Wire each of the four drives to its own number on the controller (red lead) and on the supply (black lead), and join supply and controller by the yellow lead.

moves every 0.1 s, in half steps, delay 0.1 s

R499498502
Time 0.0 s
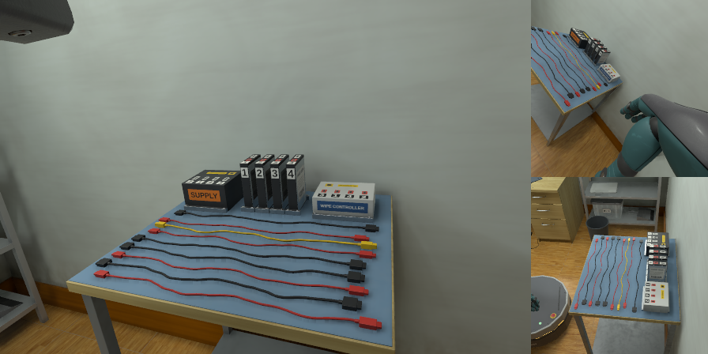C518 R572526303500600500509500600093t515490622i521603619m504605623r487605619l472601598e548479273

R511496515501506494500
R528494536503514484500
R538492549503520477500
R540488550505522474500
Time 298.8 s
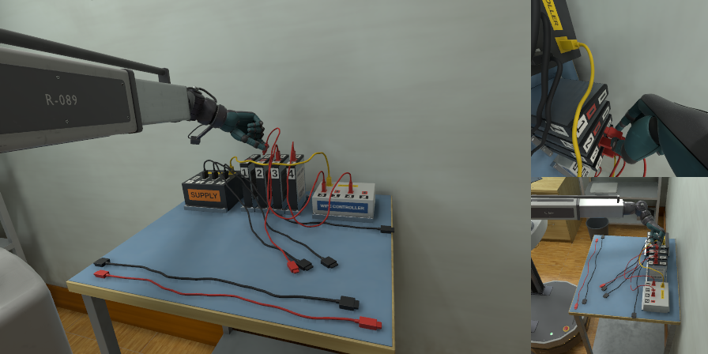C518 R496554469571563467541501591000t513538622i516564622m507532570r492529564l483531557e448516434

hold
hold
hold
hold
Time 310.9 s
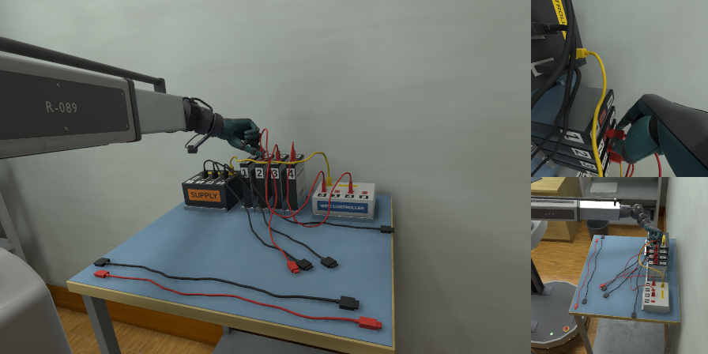C518 R493558469573564477537492593000t513538622i516564622m507532570r492529564l483531557e445521429

R502500501502502501500
hold
R504500502503502499500
R504502502
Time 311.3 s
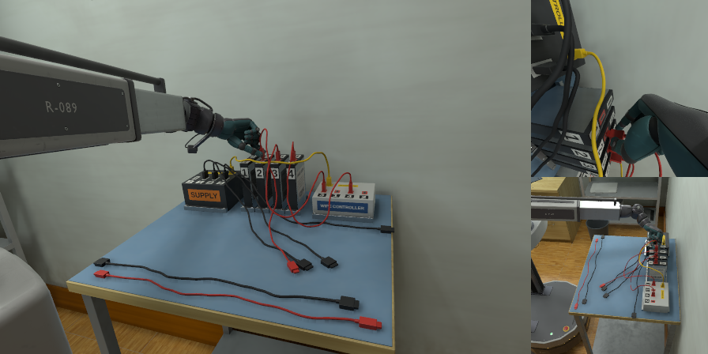C518 R493558469573564477538491592000t513538622i516564622m507532570r492529564l483531557e445522430

R502502501503502503500
R503502499503500508500
R504502500504500511500
R504502500504500511500
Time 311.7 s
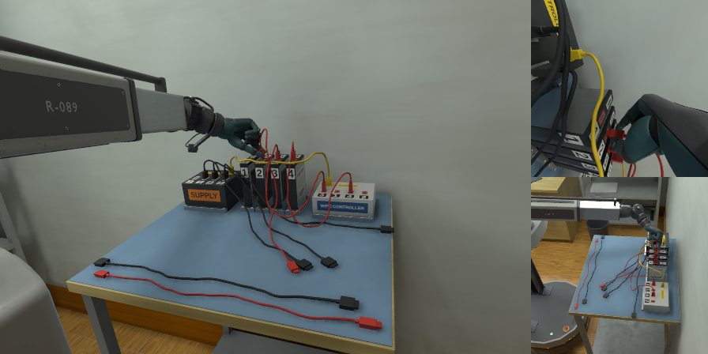C518 R493558469570568478539490592000t513538622i516564622m507532570r492529564l483531557e447520429

R502502501503500508500
hold
R502504501
hold
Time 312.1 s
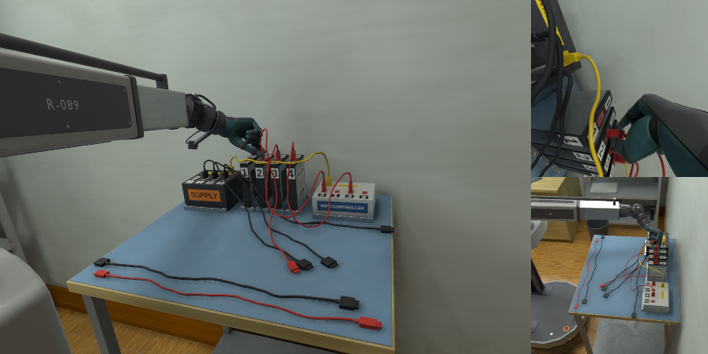C518 R493558469568571479539490591000t513538622i516564622m507532570r492529564l483531557e447519429

hold
R503502499
R503502499497502501500
hold
R501504498497502501500t502516493
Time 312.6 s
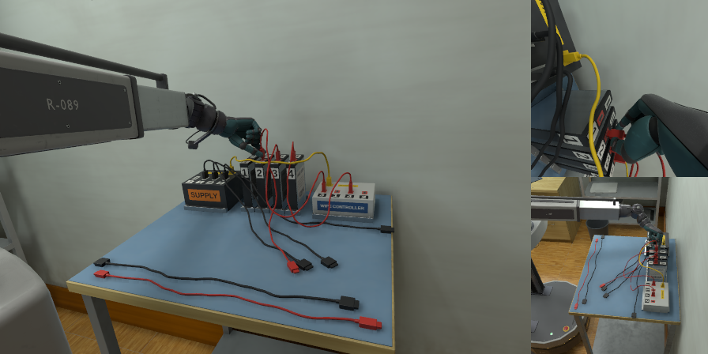C518 R493558469567571478540491591000t513538622i516564622m507532570r492529564l483531557e448519429

R501504498497502501500
hold
R502504501497500501500
hold
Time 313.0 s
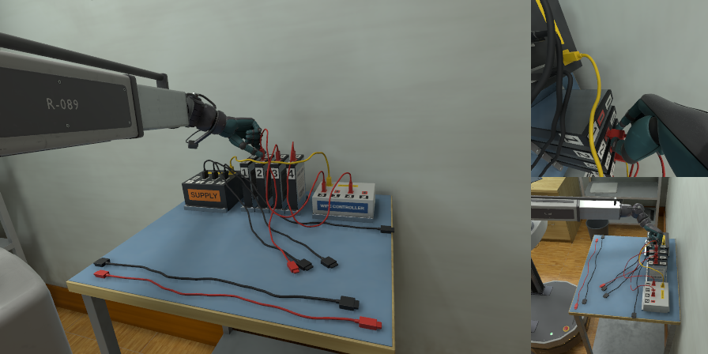C518 R493558469567571477541492591000t513539622i516564622m507532570r492529564l483531557e447519429

R503504499497500501500
hold
hold
R503502499505500513500
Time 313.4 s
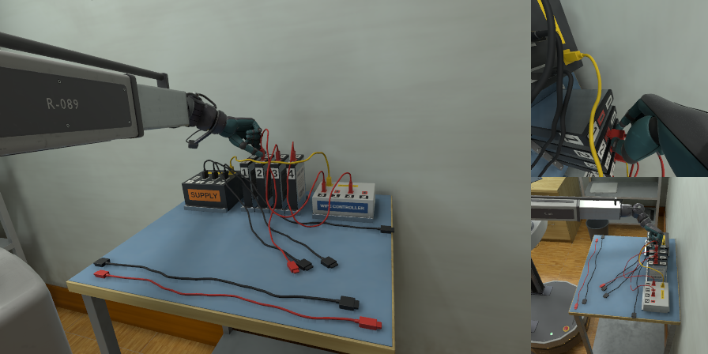C518 R493558469567570476541493591000t512539622i516564622m507532570r492529564l483531557e448519430

R503500497511500526500
R506500496513502532500
R506500496513502532500t505517493
R505500498513500532500
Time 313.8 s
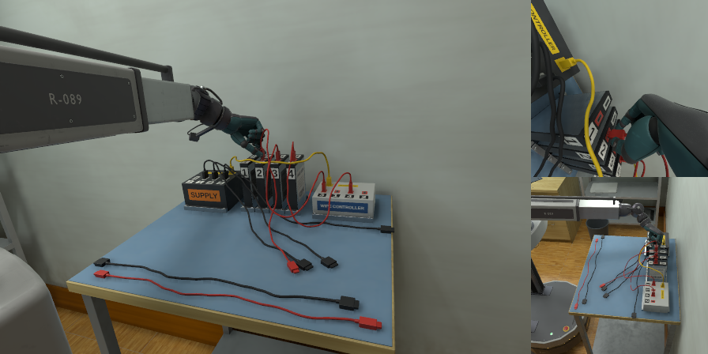C518 R493558469553583481543493590000t512539621i515564622m507532570r492529564l483531557e454513427

R505502498514500532500
R505502498514500532500
R505500498512500529500
R503502499505500513500
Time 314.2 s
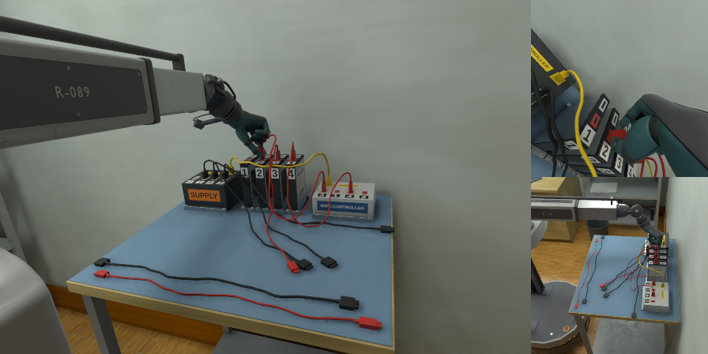C518 R494558468535593489544494590000t512539621i515564622m507532570r492529564l483531557e461510423

R500502500499500497500
hold
R499504502
hold
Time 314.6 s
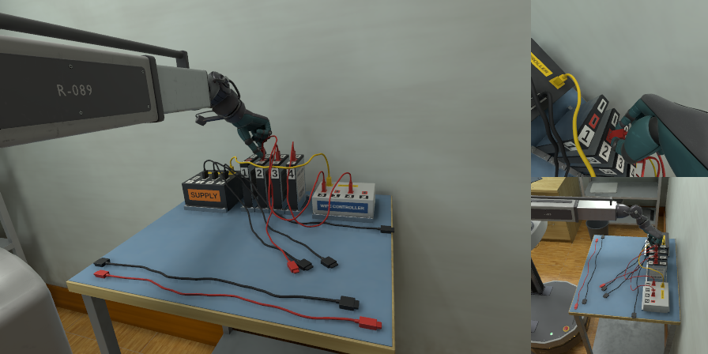C518 R494558468531594491544494590000t512539622i515564622m507532570r492529564l483531557e463509422

hold
hold
hold
hold
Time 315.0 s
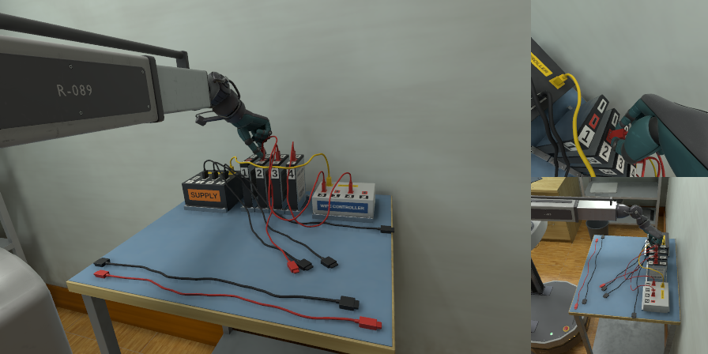C518 R494558468531594491544494590000t512539622i515564622m507532570r492529564l483531557e463509422

hold
hold
hold
hold
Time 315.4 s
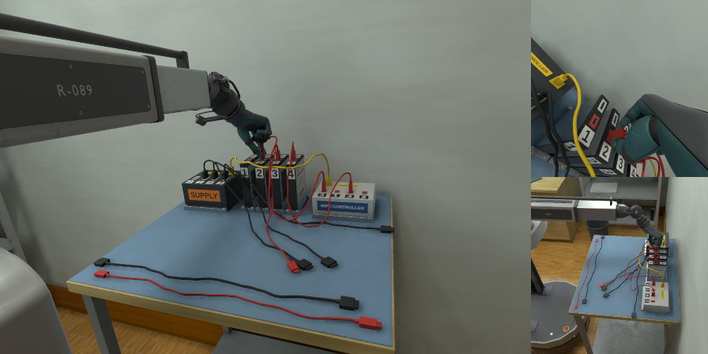C518 R494558468531594491544494590000t513539622i515564622m507532570r492529564l483531557e463509422

hold
hold
hold
hold
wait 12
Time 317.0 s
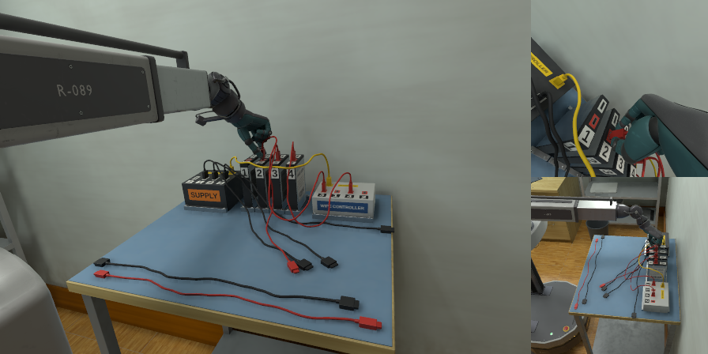C518 R494558468531594491544494590000t513539622i515564622m507532570r492529564l483531557e463509422

hold
hold
hold
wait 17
R500506500500504500500t506526486i505474491m500500501l500500501
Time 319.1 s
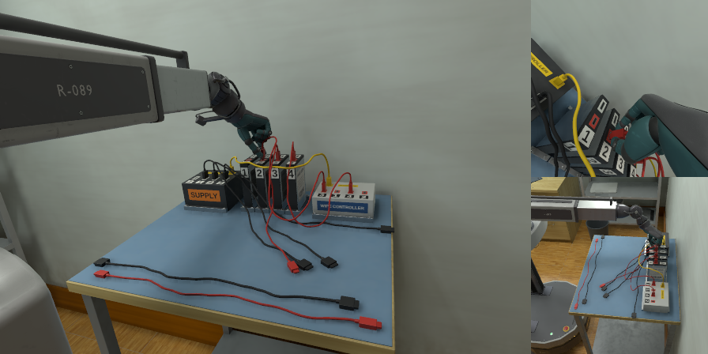C518 R494558468531594491544494590000t513539622i515564622m507532570r492529564l483531557e463509422

R499508502503508499500t507533480i506466486
R499512502505510498500t508534480i507465486
R500516500505508498500m500500499
R502518501504506500500t509532481i507464485l501500500
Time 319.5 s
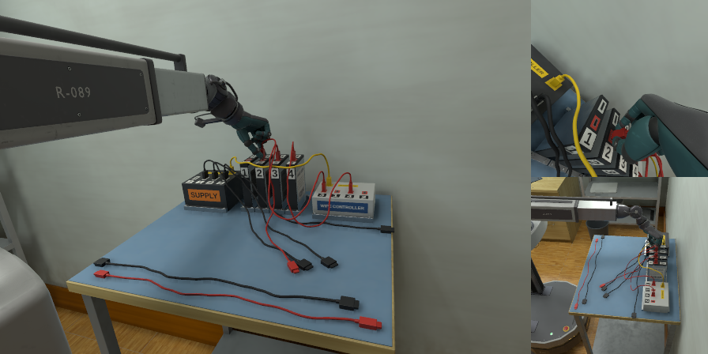C518 R493559469532594492549491587000t511541621i515564622m507532571r492529564l482531557e461511423

R502520501504506500500
R502520501503506499500
R504518500
R504518500500502500500
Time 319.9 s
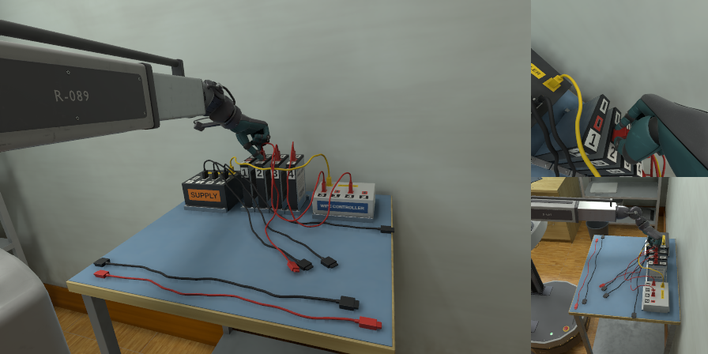C518 R493561469533594493552488584000t509542620i515565623m507532570r492529564l482531556e460513423

hold
hold
hold
hold
